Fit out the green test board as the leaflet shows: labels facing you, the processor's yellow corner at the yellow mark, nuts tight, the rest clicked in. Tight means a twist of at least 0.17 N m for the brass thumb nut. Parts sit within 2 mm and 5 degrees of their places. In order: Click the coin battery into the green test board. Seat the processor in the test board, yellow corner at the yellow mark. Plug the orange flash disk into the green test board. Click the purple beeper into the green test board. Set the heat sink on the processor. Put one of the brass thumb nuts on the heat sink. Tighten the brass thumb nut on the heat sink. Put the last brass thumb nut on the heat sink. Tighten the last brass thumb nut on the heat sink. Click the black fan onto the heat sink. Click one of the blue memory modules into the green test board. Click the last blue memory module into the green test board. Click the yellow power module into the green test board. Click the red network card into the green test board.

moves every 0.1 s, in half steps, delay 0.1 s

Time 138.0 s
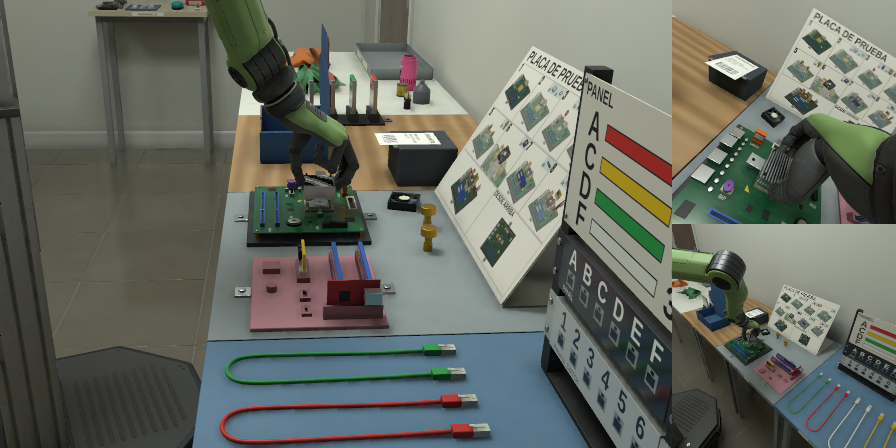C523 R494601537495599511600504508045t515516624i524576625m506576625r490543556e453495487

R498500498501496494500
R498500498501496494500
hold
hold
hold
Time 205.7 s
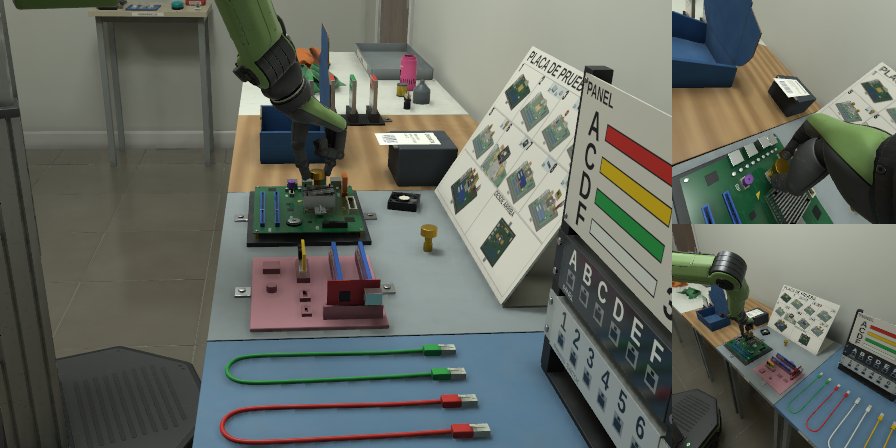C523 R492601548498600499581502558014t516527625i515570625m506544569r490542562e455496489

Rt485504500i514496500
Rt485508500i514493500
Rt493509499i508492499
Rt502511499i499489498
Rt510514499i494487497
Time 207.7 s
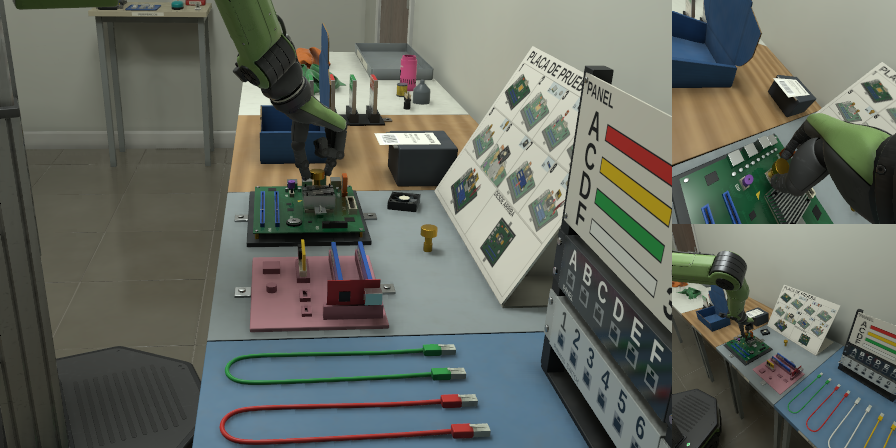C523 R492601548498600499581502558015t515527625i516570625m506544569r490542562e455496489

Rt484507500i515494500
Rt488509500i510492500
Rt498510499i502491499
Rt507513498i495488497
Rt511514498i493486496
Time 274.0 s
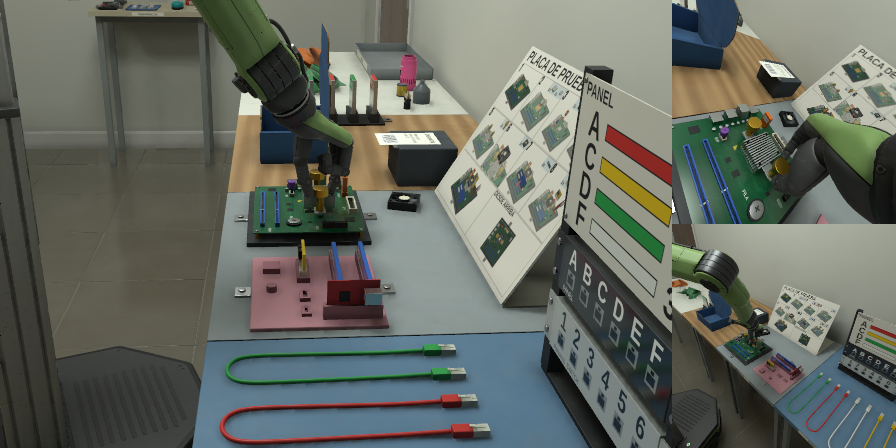C523 R494600527497600500581503558015t514527624i517569626m507544570r490541562e444493482

Rt486507500i513493500
Rt492508500i507492500
Rt501511499i500490498
Rt509514498i494487496
Rt511514498i493486496
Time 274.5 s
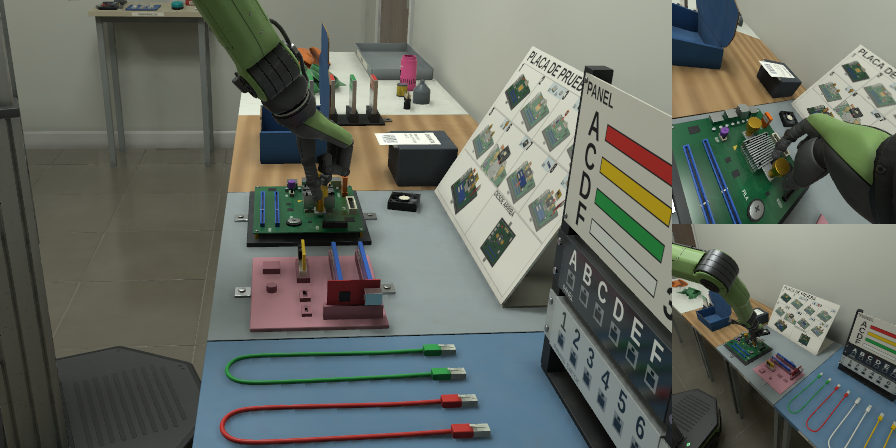C523 R494600527496600500581503558000t501537624i529560626m507544570r490541562e444493482

Rt512508499i495490497
Ri495490497
Rt512508498i494490496
Rt512509497
Rt513510496i494489495
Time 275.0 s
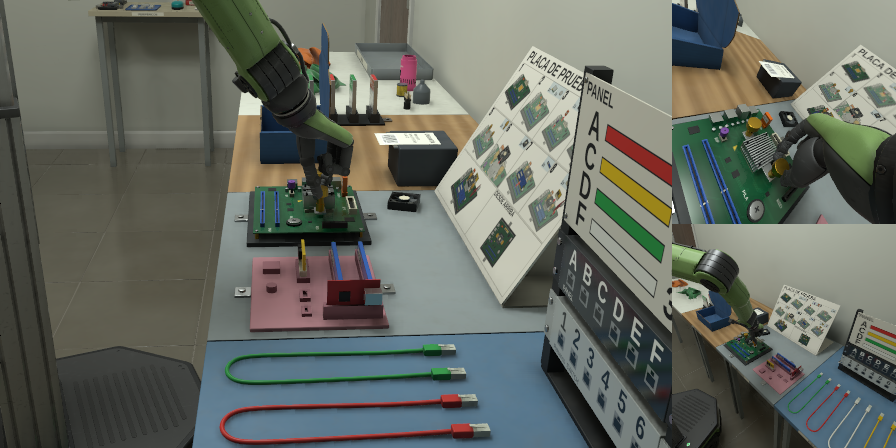C523 R494600527496600500581503558003t504535625i525561626m507544570r490541562e444493482

Rt513512496i494489496
Rt512513496
Rt511514496i496487496
Rt509515495
Rt502498499i497502499
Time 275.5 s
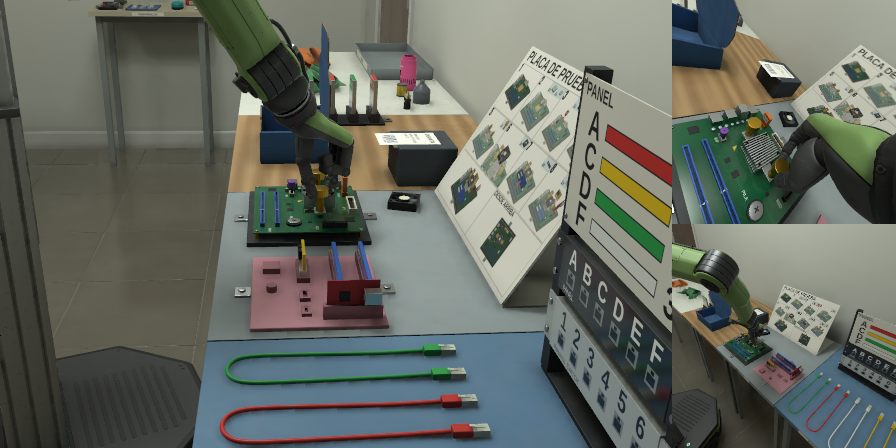C523 R494600526497600500581503558008t514531625i517565626m507544570r490541562e444493482

Rt501495499i499505500
Rt498496500i500505500
Rt494498500i506502500
Rt488502500i511498500
Rt486506500i514494500
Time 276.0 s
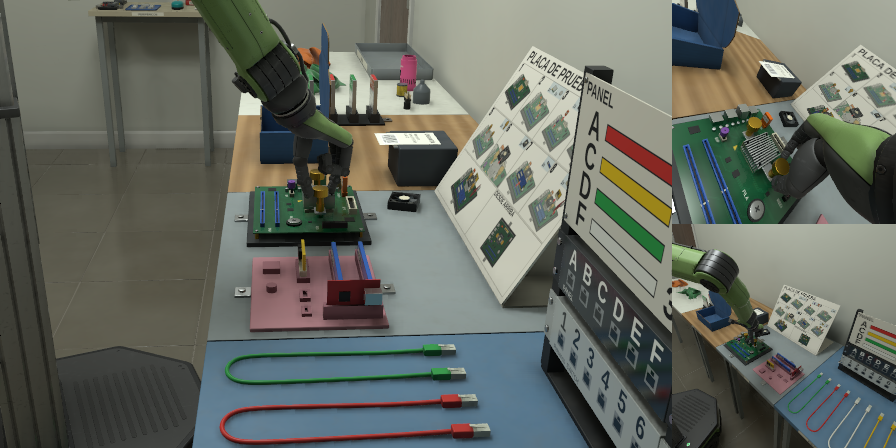C523 R494600527497600500581503558015t512527624i518569626m507544570r490541562e444493482

Rt489508500i510493500
Rt498510500i503491499
Rt507513499i496488498
Rt511514498i493486496
Rt512508499i494490497
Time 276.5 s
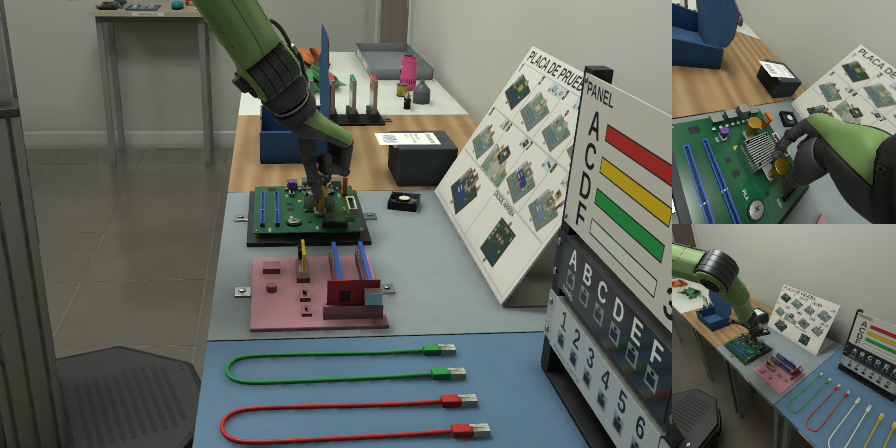C523 R494600527496600500581503558000t502537625i529559626m507544570r490541562e444493482

Rt511507499
Rt511507498i494490496
Rt511509497i494490496
Rt512510496i494490495
Rt512511496i494489496
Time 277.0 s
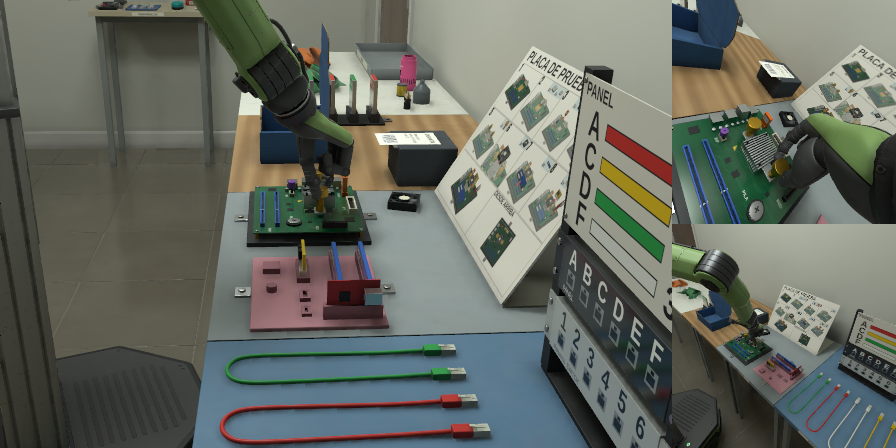C523 R494600527496600500581503558004t506534625i524562626m507544570r490541562e444493482

Rt512513496
Ri496487496
hold
Rt502499499i497501499
Rt501496499i498504500
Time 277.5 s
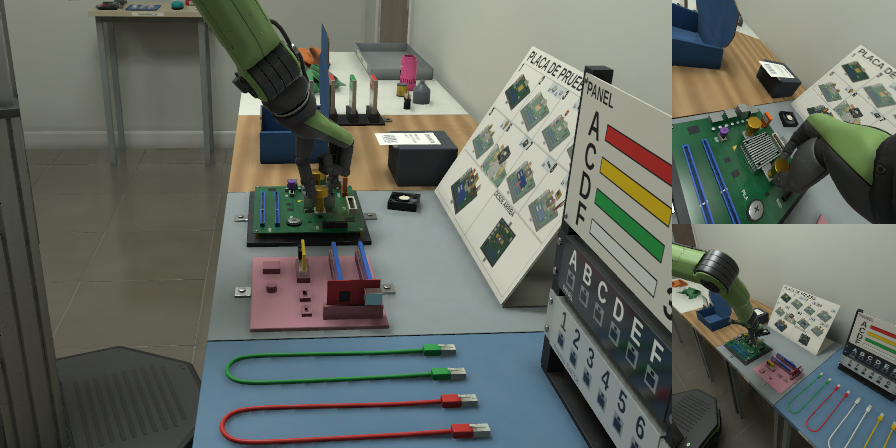C523 R494601526497600500581503558008t514531625i516565626m507544570r490541562e444493482

Rt500495499i499504500
Rt497497500i504503500
Rt491500500i510500500
Rt486505500i513496500
Rt486508500i512493500
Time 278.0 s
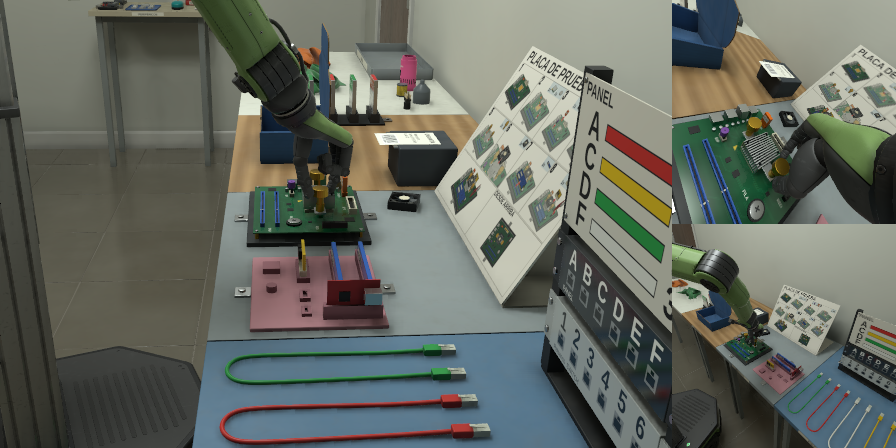C523 R494600527496600500581503558014t509527624i522569626m507544570r490541562e444493482

Rt494509500i506492500
Rt504511499i499489498
Rt511514498i494486496
Rt512509499i493489497
Rt511508499
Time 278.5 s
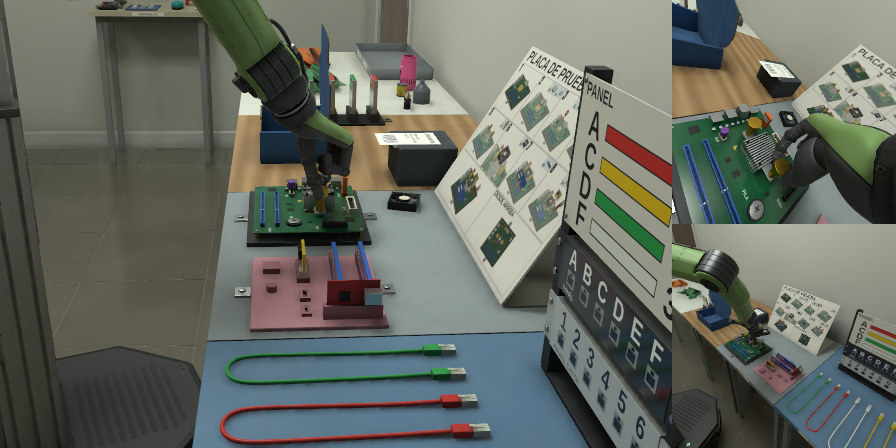C523 R494601526496600500581503558000t502537624i529559625m507544570r490541562e444493482

Rt511508499
Rt512509498i495490496
Rt512510497i494490496
Rt513511496i494489495
Ri494488495
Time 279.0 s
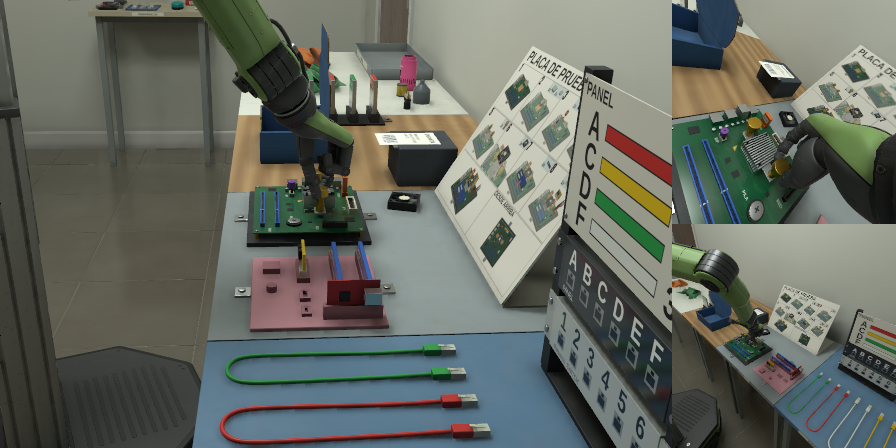C523 R494600527496600500581503558005t507533625i523563626m507544570r490541562e444493482

Rt511513495i495487495
Rt510514495
Rt504500499i497500500
Rt502498499i499502500
Rt500496500i499505500
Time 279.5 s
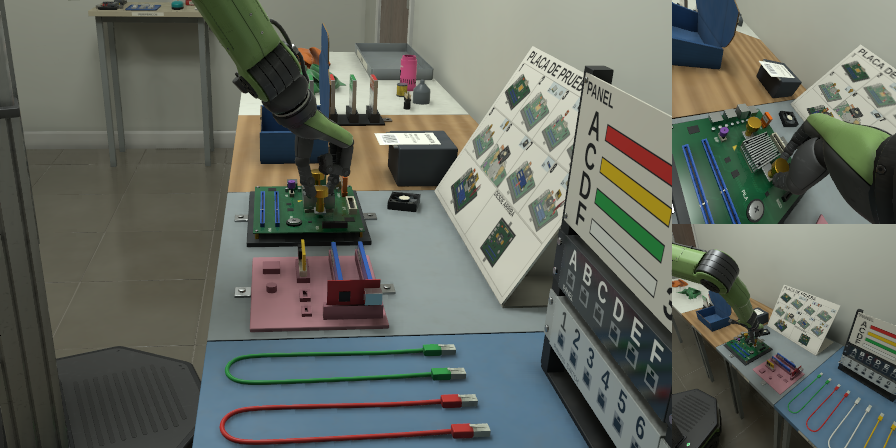C523 R494601526497600500581503558010t515530625i515566626m507544570r490541562e444493482

Rt499497500i502503500
Rt493499500i507501500
Rt487503500i512497500
Rt485506500i513494500
Rt491508500i509493500
